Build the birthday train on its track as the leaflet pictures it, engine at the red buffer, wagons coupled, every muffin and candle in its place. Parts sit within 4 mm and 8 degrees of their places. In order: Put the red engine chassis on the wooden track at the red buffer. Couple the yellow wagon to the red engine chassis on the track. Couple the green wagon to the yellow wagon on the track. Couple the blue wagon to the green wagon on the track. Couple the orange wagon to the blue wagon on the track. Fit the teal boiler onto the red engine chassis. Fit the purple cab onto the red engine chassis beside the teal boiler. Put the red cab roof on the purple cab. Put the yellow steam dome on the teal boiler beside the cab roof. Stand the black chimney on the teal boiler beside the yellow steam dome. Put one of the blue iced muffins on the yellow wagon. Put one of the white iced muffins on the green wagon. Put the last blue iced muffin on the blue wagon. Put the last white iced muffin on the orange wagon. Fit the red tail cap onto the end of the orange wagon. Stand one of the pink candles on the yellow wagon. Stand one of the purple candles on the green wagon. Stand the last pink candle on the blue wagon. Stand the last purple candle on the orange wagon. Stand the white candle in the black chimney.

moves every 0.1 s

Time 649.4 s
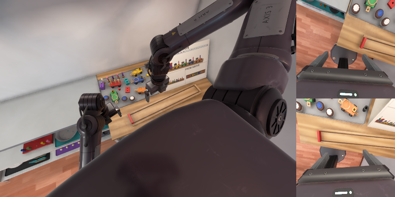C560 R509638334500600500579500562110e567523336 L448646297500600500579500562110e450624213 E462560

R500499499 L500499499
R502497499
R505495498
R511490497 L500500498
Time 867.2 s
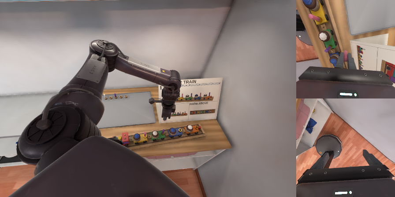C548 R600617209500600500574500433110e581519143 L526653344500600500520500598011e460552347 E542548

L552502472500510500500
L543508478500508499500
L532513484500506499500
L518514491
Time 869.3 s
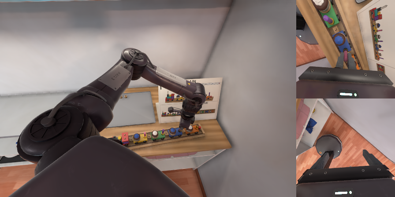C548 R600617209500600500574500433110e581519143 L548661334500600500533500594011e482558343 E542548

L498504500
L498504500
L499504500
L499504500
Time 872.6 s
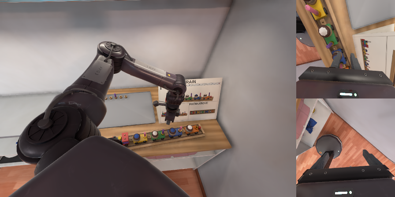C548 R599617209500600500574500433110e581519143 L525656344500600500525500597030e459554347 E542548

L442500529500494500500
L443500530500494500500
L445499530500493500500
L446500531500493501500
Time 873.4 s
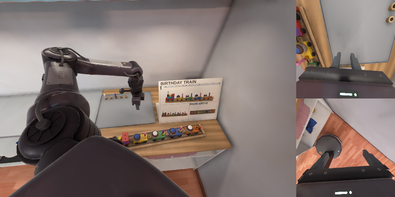C548 R600617209500600500574500433110e582519143 L480656370500600500507500600030e421554337 E542548

L450499537500494501500e488498494
L450500537500494501500e495498497
L451499539501493500500e498500500
L452499540501493500500e505500504
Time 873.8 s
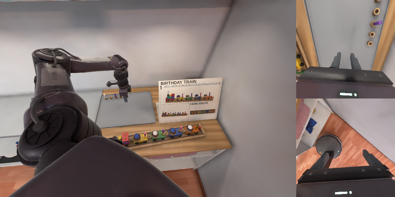C548 R600616209500600500574500433110e582519143 L455656389500600500495500600030e417554335 E542548

L453501541501494500500
L455504540500494501500
L461511536500495501500
L469517530501496501500
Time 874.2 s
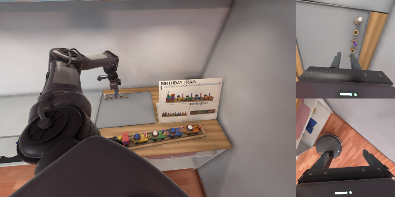C548 R600617209500600500574500433110e582519143 L438658405500600499487501599030e427556340 E542548

L479516520501497500500
L487511511501498500500
L494505504
hold
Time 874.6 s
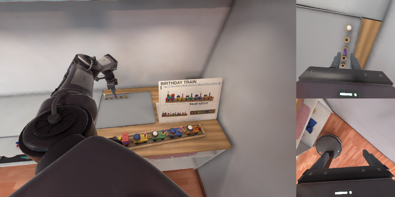C548 R600617209500600500574500433110e582519142 L429664413500600500483500599030e437564343 E542548

hold
L500499499
L500499499
hold
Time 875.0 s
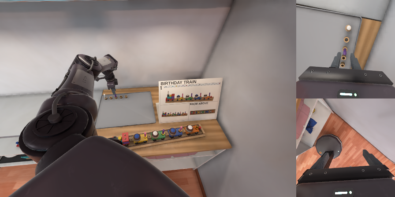C548 R600617209500600500574500433110e582519143 L429664413500600500483500599030e437564343 E542548

hold
hold
L500498497
L501498496
hold
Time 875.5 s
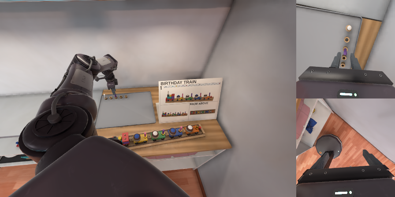C548 R600617209500600500574500433110e582519143 L429664413500600500483500599030e436563343 E542548

hold
hold
hold
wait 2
L500503498
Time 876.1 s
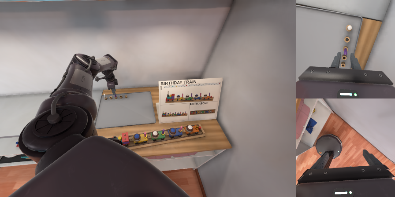C548 R600617209500600500574500433110e582519143 L429664413500600500483500599030e436563343 E542548

L500508498
L500515498
L500520498
L500517499
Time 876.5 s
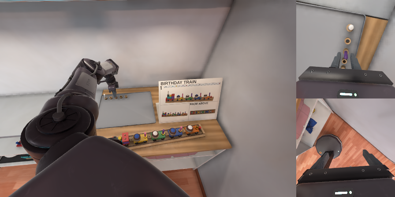C548 R600617209500600500574500433110e582519143 L429672412500600500483500599030e439568343 E542548

L500511499
hold
hold
hold
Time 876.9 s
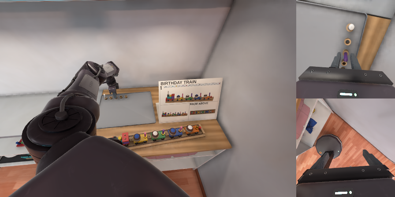C548 R600617209500600500574500433110e582519143 L429674412500600500483500599030e441571343 E542548

L500499498500500500478
hold
hold
hold
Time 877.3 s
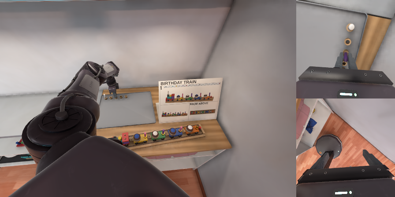C548 R600617209500600500574500433110e582519143 L429674412500600500483500599011e441571343 E542548

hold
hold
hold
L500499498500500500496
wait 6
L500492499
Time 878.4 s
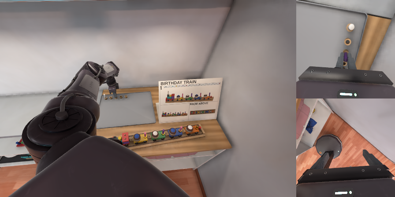C548 R600617209500600500574500433110e582519143 L429674412500600500483500599011e441571343 E542548

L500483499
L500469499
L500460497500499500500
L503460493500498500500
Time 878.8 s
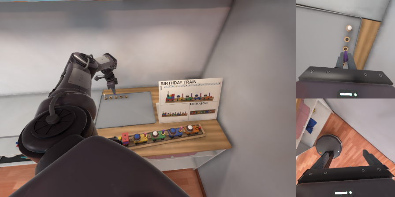C548 R600617209500600500574500433110e582519143 L430661412500600500482500598012e435562343 E542548

L508467487500496500504
L516480476499492500500
L524491466499489500500
L533497457500485500500
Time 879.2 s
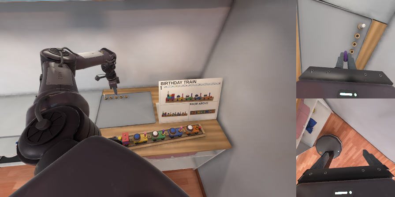C548 R600617209500600500574500433110e582519143 L436653403500600500472500596011e421555337 E542548

L540498451500482500500
L545498450500481500500
L547499451500480499500
L548500453499480499500
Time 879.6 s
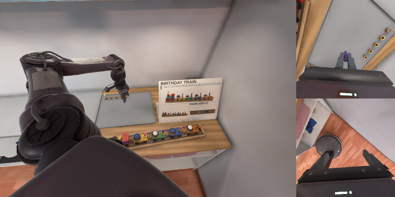C548 R600617210500600500574500433110e582519143 L457653380500600501442499582011e412555330 E542548

L549500455499480500500
L550500459499480500500e515497512
Re501499501 L552500461500479499500e522495516
L553499464500479499500
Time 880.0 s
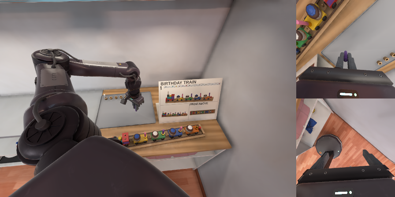C548 R600617209500600500574500433110e582519143 L477654365500600500423500563011e417554335 E542548

L553499467500480500500
L554499469499480500500
L556499472500480500500
L557500475500479500500e553500517
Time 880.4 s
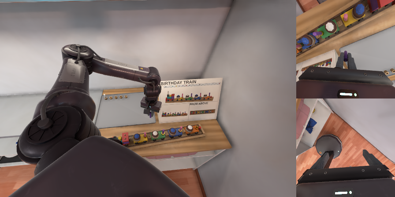C548 R600617209500600500574500433110e582519143 L501653352499600500407499537011e435554343 E542548

L558499477500479499500e556500514
L560499480500480499500e560503509
L561499483500480500500
L562499485500480500500
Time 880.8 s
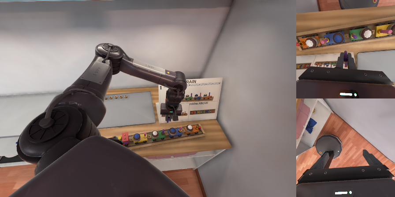C548 R600616209500600500574500433110e581518143 L528653343499600500400499507011e461555347 E542548

L563499487500480499500
L564499490500480499500e565501486
L564499493500480500500e566499478
L560499496501482499500e559502474
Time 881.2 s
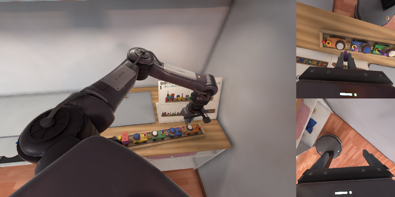C548 R600616209500600500574500433110e581518143 L560653338499600499404499473011e488556341 E542548

L552502497501484499500
L538509500501488499500
L524515501500493499500
L511515501500497499500
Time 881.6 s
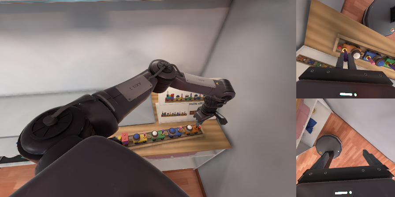C548 R599617209500600500574500433110e581519143 L575658338500600499409499458011e506561330 E542548

L502511501
L498506501
hold
hold
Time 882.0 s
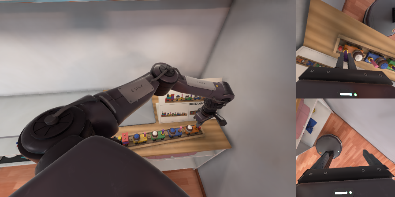C548 R599617209500600500574500433110e581519143 L576661338500600500409500458011e507563328 E542548

L498499499
hold
hold
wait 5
L497500501
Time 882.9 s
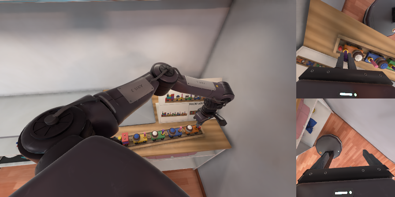C548 R599617209500600500574500433110e581519143 L575661338500600500409500458011e507563328 E542548

hold
hold
L498499500
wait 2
L498501500
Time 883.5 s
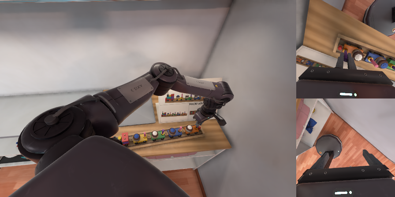C548 R599617209500600500574500433110e581519143 L575661339500600500409500458011e507563329 E542548

L497503500
L497504499
L498504499
L498504500
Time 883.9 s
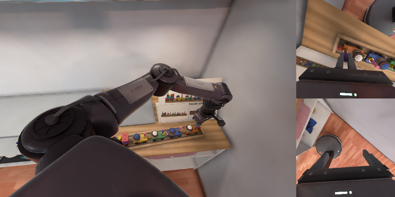C548 R599617209500600500574500433110e581519143 L575663339500600500409500458011e507564329 E542548

L498504500
L498504500
L498504500
L498504500
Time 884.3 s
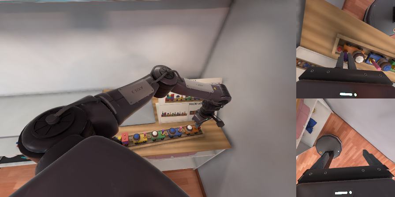C548 R599617209500600500574500433110e581519143 L575665339500600500409500458011e507566328 E542548

L498504499
hold
hold
hold
L499499500500500500513
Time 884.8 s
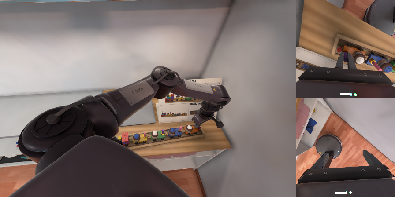C548 R599617209500600500574500433110e581519143 L575666339500600500409500458011e507566328 E542548

hold
hold
hold
hold
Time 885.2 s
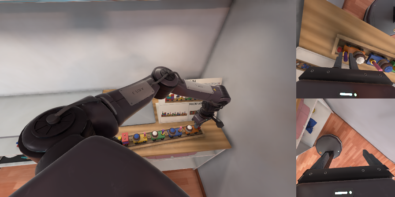C548 R599617209500600500574500433110e581519143 L575666339500600500409500458024e508566327 E542548

hold
hold
hold
L498493499
L498485499
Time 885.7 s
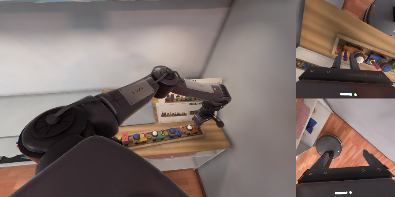C548 R599617209500600500574500433110e581519143 L575664338500600500409500458024e507566328 E542548

L498478500
L497476500
L496482499
L493491500500501500506
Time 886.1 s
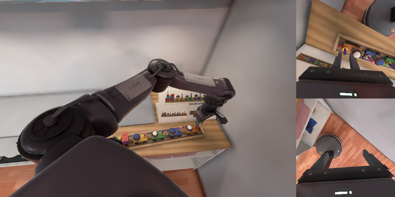C548 R599617209500600500574500433110e581519143 L574656339500600500409500458024e505561331 E542548

L482497500500502500500
L470499499500504500500
L455500500500506500500
L443499501499508500500
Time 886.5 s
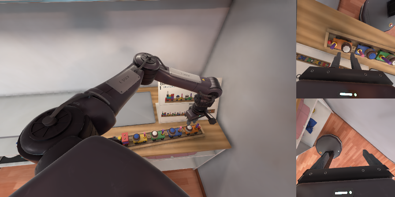C548 R599617209500600500574500433110e581519143 L559656339500600500406500465030e493560339 E542548

L436499502499510500500e445492523
L434500503500510500500e444492518
L435500505500510500500e443493512
L436499508500511500500
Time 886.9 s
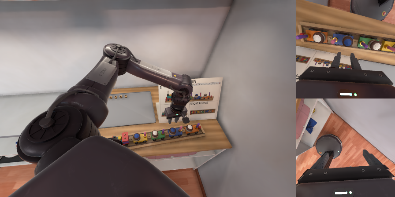C548 R600616209500600500574500433110e581518143 L534655340500600500402500478030e467555347 E542548

L436499511499511500500
L436501512499510501500
L438500514500510501500
L439500516500510500500
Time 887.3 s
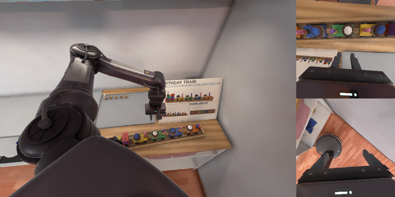C548 R600617209500600500574500433110e581519143 L504655346500600500400500496030e440554345 E542548

L440500519500510500500
L441500520500510501500
L443499523500510501500
L444499525500510500500
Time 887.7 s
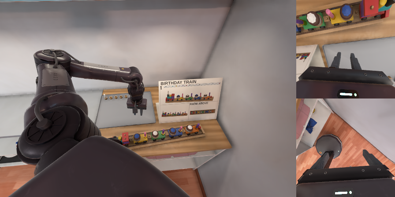C548 R600617209500600500574500433110e582519143 L478655356500600499401500511030e418555335 E542548

L445500527500510500500
L445500529501511500500
L446499531501511500500
L446499533500510500500
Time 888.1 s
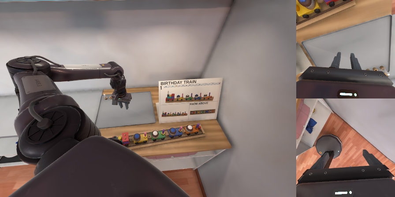C548 R600617210500600500574500433110e582519143 L454655370501600500404501527030e405556325 E542548

L448499535500510501500
L449500537500510501500
L451499539501510500500
L451499541501511500500
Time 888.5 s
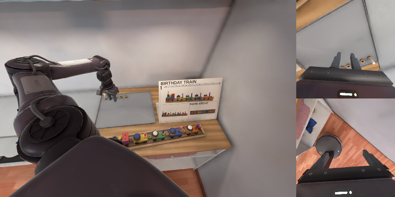C548 R600617210500600500574500433110e582519143 L432655387501600499409501541030e405556324 E542548

L453502542500511501500
L456504542500510501500e532500529
L463510538501508500500e540505528
L469514535502506500500e546518528
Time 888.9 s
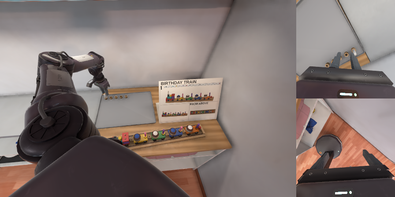C548 R600616209500600500574500433110e582519143 L416658403501600499415501552030e418557335 E542548

L477518523501505501500e545530521
L486513516501504501500e536530512
L493507507e521520505
hold
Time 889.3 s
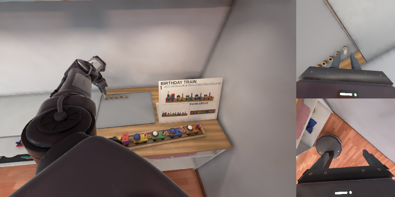C548 R600616209500600500574500433110e582519143 L408664410500600499418500557030e433568341 E542548

hold
hold
hold
hold
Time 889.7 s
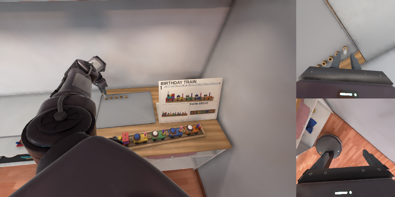C548 R600616209500600500574500433110e582519143 L408664411500600500418500557030e433568341 E542548

L501500498
L502499497
hold
hold
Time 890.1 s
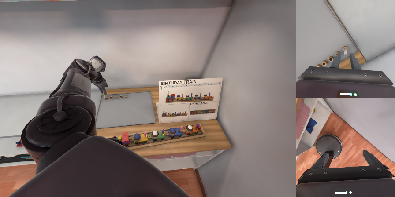C548 R600616209500600500574500433110e582519143 L409664410500600500418500557030e433567341 E542548

hold
hold
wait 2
L500503498500501500500
L500508498
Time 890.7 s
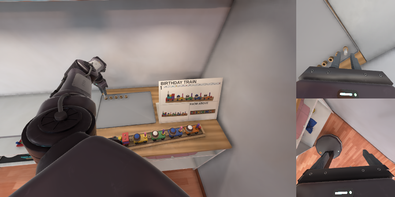C548 R600616209500600500574500433110e582519143 L409665410500600500418500557030e433568341 E542548

L500515498
L500520499
L501518499
L501511499
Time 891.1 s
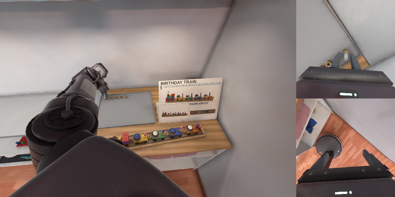C548 R600616209500600500574500433110e582519143 L409673410500600499418500557030e437575340 E542548

L500504498
hold
hold
L500498499501500500478
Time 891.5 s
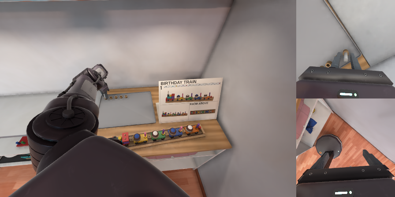C548 R600616209500600500574500433110e582519143 L409674410500600500418500557030e437576340 E542548

hold
L500499498500500500500
hold
hold
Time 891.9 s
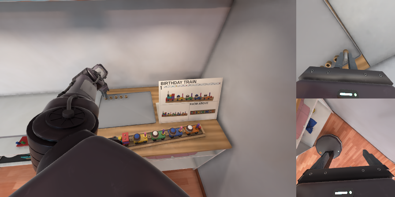C548 R600616209500600500574500433110e582519143 L409674410500600500418500557011e437576340 E542548

hold
hold
hold
L500499499500500500496
hold
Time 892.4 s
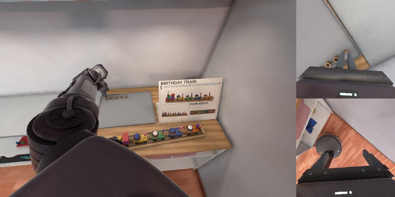C548 R600616209500600500574500433110e582519143 L409674410500600500418500557011e437577340 E542548

hold
hold
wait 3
L500492498
L500483498
